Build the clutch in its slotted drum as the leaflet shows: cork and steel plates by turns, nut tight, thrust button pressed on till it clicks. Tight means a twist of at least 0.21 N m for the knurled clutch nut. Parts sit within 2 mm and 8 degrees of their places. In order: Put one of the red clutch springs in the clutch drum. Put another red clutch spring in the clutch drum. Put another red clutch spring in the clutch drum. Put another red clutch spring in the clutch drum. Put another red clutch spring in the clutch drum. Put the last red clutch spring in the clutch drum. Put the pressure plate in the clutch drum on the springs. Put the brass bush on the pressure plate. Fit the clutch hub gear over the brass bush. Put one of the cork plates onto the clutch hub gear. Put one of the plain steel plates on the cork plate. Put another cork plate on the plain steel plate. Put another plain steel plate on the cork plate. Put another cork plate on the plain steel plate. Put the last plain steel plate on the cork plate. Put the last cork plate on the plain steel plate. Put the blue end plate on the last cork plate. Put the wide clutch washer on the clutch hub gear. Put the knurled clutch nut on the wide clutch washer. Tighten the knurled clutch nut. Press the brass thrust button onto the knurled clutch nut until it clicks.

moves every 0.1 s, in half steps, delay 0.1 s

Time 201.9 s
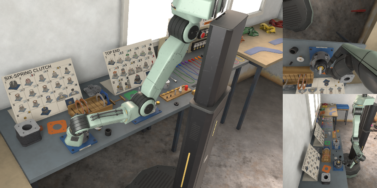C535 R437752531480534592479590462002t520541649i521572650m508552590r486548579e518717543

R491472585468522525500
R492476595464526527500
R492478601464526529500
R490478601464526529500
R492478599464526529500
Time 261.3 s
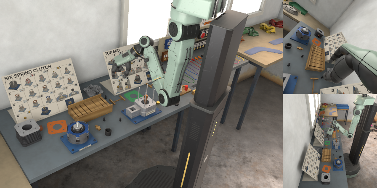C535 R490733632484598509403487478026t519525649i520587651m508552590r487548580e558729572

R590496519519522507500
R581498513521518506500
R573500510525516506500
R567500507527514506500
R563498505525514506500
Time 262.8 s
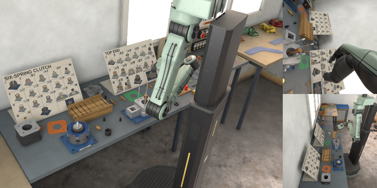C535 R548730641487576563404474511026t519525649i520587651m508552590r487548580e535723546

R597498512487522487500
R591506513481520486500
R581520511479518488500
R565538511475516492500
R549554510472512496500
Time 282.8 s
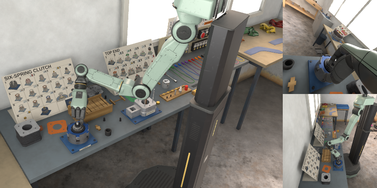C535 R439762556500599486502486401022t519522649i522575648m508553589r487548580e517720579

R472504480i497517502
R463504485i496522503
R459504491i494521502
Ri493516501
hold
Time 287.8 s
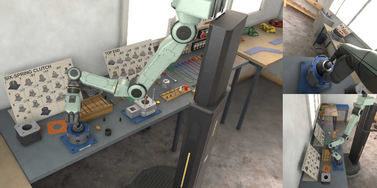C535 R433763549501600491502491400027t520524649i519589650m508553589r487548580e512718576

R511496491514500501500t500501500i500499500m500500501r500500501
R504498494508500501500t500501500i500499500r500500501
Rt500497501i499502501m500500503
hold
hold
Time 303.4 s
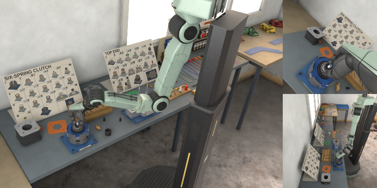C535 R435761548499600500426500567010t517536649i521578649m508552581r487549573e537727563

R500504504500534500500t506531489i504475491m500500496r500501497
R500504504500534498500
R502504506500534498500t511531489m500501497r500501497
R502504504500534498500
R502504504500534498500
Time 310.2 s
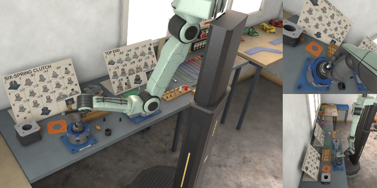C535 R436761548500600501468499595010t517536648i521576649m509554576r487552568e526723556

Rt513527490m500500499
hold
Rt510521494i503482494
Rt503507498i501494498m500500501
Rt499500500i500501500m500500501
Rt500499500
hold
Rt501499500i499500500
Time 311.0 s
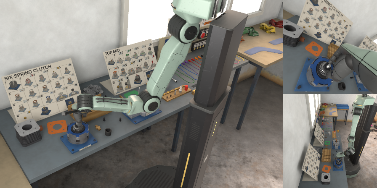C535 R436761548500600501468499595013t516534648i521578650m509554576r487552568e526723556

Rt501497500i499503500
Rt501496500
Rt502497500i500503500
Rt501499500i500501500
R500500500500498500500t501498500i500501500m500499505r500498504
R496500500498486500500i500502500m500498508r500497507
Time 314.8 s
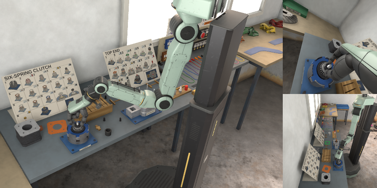C535 R435761548500600500400500491010t519536648i523577649m508552582r487549573e545729569

hold
Rm500500496r500501497
hold
Rt506529489m500501498r500501497
R500502500500510500500
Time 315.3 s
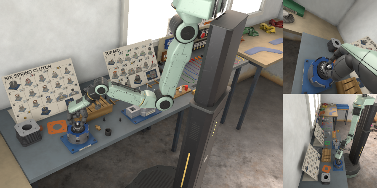C535 R435761548500600500400500493010t518536648i522577649m508552577r487550569e546729569

R500502500500522500500t507529489m500502499r499502499
R500502500500528500500
R500502500500526500500
R500502498500516500500
Rt510529490
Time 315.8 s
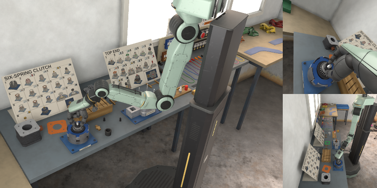C535 R435761548499600499401499512010t515536648i522577649m508554576r486552568e546729569

hold
hold
R498502498500518500500t512529490
R498502498500530500500
R500500498500522500500
hold
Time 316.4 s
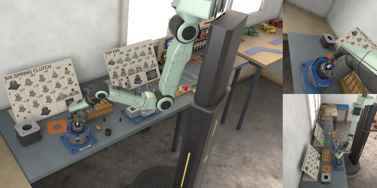C535 R435761548499600500403499525010t515536648i522577649m508554576r486552568e545728568

R498502498t514529490i503475491
hold
R498502498500504498500
R498502498500514498500t515529489
R498502498500522498500
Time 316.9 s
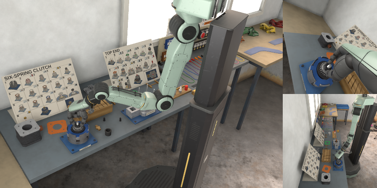C535 R435761548499600500404499527010t515536648i523577649m508554576r486552568e545728568

R498502498500528500500
R500502498500528500500t516530489i502475491
R498502498502518498500
R498502500
hold
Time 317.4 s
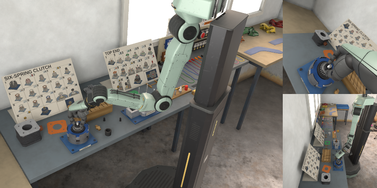C535 R435761548500600500411499546011t516536648i522577649m508554576r486552568e542728566

hold
Rt509515496i501487496
Rt499500500i500499500
Rt500499500i500501500
hold
Rt502500500i500501500
Rt502500500i500501500
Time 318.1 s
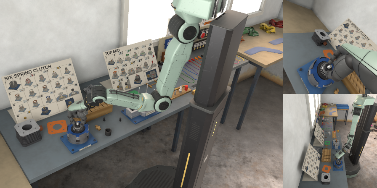C535 R435761548500600500411500546014t515534648i522579649m508554576r486552568e542728566

Rt501496500i499504500
Rt501496500i499505500
Rt501496500i499505500
Rt501497500i500502500
Ri500498500
Rt501500500i500497500
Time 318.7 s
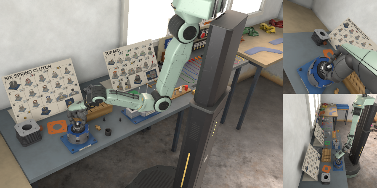C535 R435762548500600500411500547021t516529648i521584649m508554576r486552568e542728566

Rm500499503r500499502
Rt501499500i499500500m500498508r500498506
hold
Rr501499505
Rt502500501i499502501m500500507r501498507
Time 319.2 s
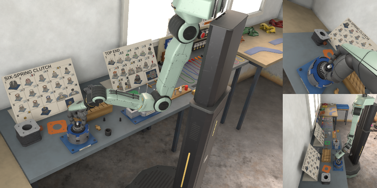C535 R435761548500600500412500547020t518528648i520582649m508552583r486550573e541728566

R500488500t502504500i500497500m500500505r501499505
R500468500t502500501i500501501m500500505r500499504
R500446500i500501500
R502432502
R508436521498502500500t500499500
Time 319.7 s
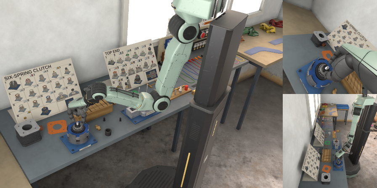C535 R435753548500600500412500547020t520528649i520584650m508552589r487548579e538727565

R516456553
R525476580498504500500
R530490594498506502500
R534494598498506502500
R538496595498506502500
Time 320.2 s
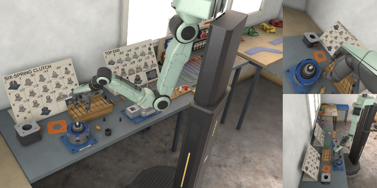C535 R440744564498600498413499549021t520528649i520584650m508552589r487548579e543728569

R544496593498506502500
R549496590498506502500
R553494588498506502500
R559494585498508502500
R565496579498508502500
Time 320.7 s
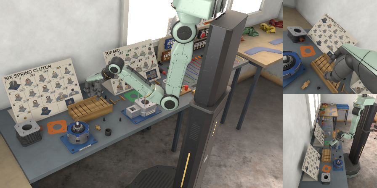C535 R452742590496600495416499554021t520528649i520584650m508552589r487548579e556729572

R566496573498506500500
R568496567496506498500
R569498561494506496500
R571498556494504495500
R572498552493504493500
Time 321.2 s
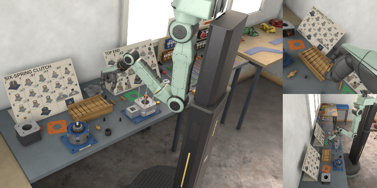C535 R473741611495599489419502559021t520528649i520584650m508552589r487548579e567729566

R574496548491506491500
R576496544491506491500
R578498544493504493500
R578498542496504494500
R575496538498504496500
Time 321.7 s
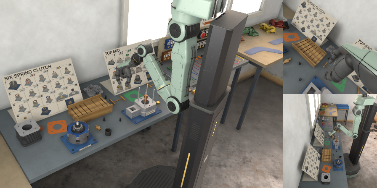C535 R493740623499598482422511562021t520528649i520584650m508552589r487548579e565729563

R575498534498504498500
R575498532500504500500
R573498528504502502500
R570498526504502502500
R570500524504504502500
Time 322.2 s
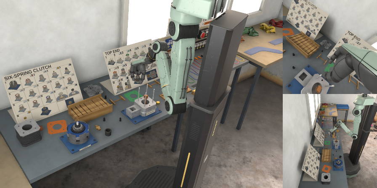C535 R515739633496598482424509564021t520528649i520584650m508552589r487548579e561728558

R568500523506504504500
R568500523506502505500
R570502522506502505500
R570504522506502505500
R568514523506502504500
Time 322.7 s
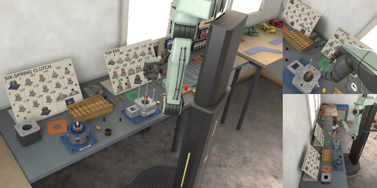C535 R533739638490599488425501567021t520528649i520584650m508552589r487548579e556728557

R564528523506502504500
R554548520504502504500
R539564513500502502500
R523580508
R510594505498500498500
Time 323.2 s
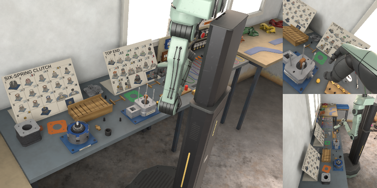C535 R549751644484598492427494568021t520528649i520584650m508552589r487548579e552728557

R504598502496500498500
R500594500
R498576500498500498500
R500554500
R500530500
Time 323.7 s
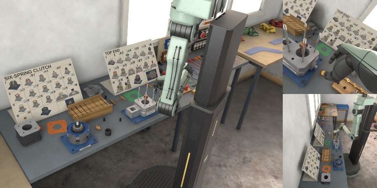C535 R550775644484598489427496568021t520528649i520584650m508552589r487548579e551728555

hold
hold
R500514498t500501500i500499500
R500530498t500502500i500498500
R500534500t500506499i500494499m500500498r500500499
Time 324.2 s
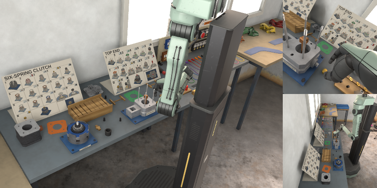C535 R550779644485598489427496568021t520528649i520584650m508552589r487548579e551728554

R500534500t500501500i500499500m500501500r500500501
R500530500t500504499i500496499r500500499
R500524498t500499500i500501500m500500501r500500501
R500514500
hold
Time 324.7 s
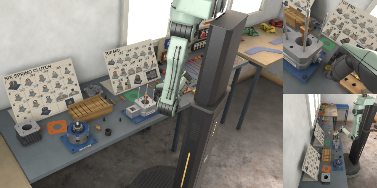C535 R550787644485598489427496568015t520532648i520581649m508553589r487548579e551728554

Rt499501501i500498501
Rt499502501
Ri500496500
R500504498500500500500t499504500i501494500
Rt499505500i501494500
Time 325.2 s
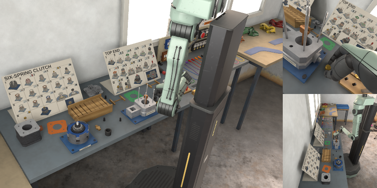C535 R550787644486598489427497568013t520533649i520579650m508552589r487548580e551728554

R498506500t499505500i500495500
Rt499506500i500496500
R498506500t499504499i500496499
Rt499507498i501493498m500500498r500500498
Rt500511497i502490497m500500496r500500496
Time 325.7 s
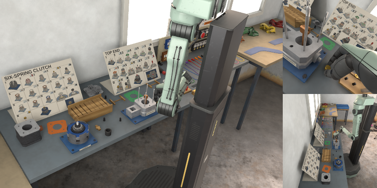C535 R550787644486598489427497568009t520534650i521574651m508552589r487548580e551728554

Rt500511497
Rt500512497m500500496r500500496
Rm500500496r500500497
Rm500500496r500500497
Rm500500496r500500497
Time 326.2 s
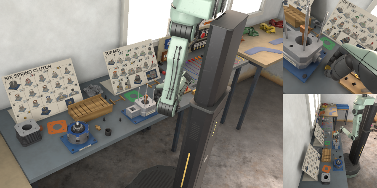C535 R550787644486598489427497568008t520535649i522573650m508552582r487548574e551728554

R498494500
R498472500m500500496r500501497
R498442500502500502500t501509498i501492498r500501497
R500416498504500502500t501506499i500495499m500501498
R500402498506500502500m500501501r500501500
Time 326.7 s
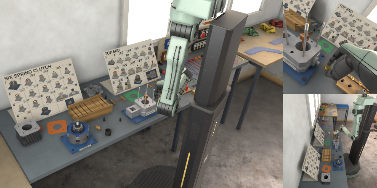C535 R550778644485598491427496568008t520536649i522573650m508553578r487549570e550727554

R500398500506500502500t501507498i501493498
R498400498504500502500i501492498
R492404497504500500500t501508498i501491497r500501500
R481414493t501509498i501490497m500500498r500501498
R469426490t501510498
